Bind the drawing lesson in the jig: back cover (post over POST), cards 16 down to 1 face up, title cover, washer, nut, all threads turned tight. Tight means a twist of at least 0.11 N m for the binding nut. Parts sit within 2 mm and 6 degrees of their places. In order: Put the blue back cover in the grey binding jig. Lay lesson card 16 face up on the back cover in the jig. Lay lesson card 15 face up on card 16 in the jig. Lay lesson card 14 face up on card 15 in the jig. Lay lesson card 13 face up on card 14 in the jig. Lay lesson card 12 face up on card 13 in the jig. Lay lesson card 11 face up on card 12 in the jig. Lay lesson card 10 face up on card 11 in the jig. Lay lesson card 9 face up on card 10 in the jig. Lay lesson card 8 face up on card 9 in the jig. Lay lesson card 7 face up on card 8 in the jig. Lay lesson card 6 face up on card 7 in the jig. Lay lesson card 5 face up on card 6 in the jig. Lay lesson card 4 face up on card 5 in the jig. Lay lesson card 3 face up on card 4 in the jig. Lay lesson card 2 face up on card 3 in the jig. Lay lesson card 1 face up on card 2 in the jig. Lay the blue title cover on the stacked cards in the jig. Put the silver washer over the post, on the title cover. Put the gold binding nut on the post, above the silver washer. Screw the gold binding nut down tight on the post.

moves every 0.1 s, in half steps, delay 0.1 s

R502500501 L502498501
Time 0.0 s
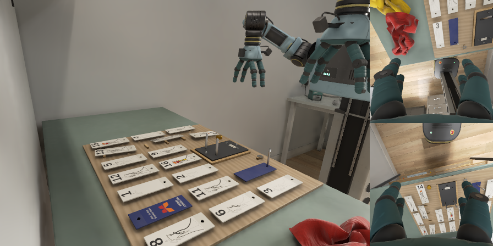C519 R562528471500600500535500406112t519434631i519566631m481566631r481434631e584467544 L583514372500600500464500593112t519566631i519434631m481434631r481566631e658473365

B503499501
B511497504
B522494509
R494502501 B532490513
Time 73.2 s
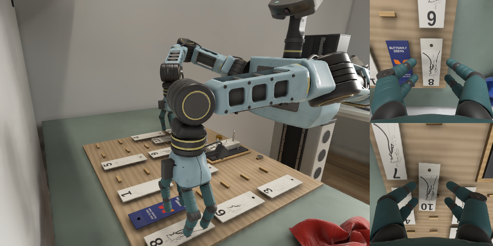C519 R489575454503600501554499416056t519464631i519536631m481535631r481464631e499500526 L502575336500600500554500416055t519536631i519464631m481465631r481536631e574513363

hold
hold
hold
R507504507499502502500
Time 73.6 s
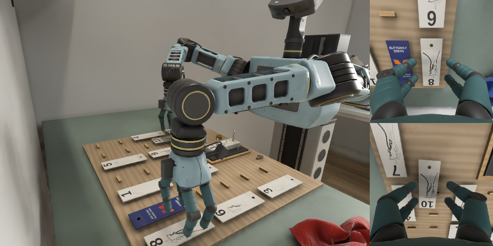C519 R488575454500600500554500416056t519464631i519536631m481535631r481464631e500500527 L502575336500600500554500416055t519536631i519464631m481465631r481536631e574513363

R514512512500504500500
R519528518500508500500
R523540523500512500500e496530517
R519544518500512500500e494532513
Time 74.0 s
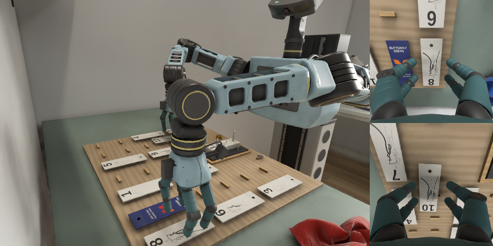C519 R490577455500600500552500415056t519464631i519536631m481535631r481464631e500500528 L502575336500600500554500416055t519536631i519464631m481465631r481536631e574513363

R514538512500510500500t500505500i500495500m500495500r500505500
R507526505
R503514502t500505500i500495500m500495500r500505500
Rt500505500i500495500m500495500r500505500
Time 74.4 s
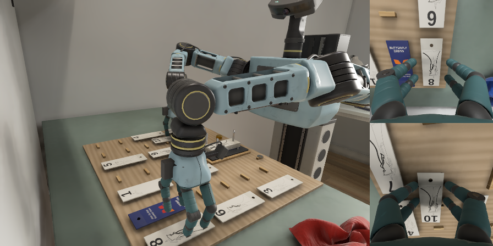C519 R491583457500600500548500412048t519468631i519532631m481532631r481468631e499505530 L502575336500600500554500416055t519536631i519464631m481465631r481536631e574513363

R502502501t500502500i500498500m500499500r500502500
Rt500504499i500494499m500494499r500506499
R502498501t500506499i500491498m500490498r500509498
R503486499
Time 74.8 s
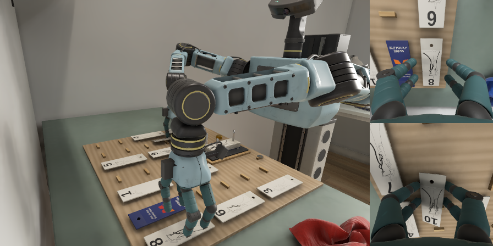C519 R491584457500600500548500412040t519472630i519528631m481528631r481472631e499505530 L502575336500600500554500416055t519536631i519464631m481465631r481536631e574513363

R507470497t500505500i500493499m500492499r500508499
R524448490500498500500t500498501i500504501m500505501r500496501
R544430482i500505502
R544442482500496500500t500496501
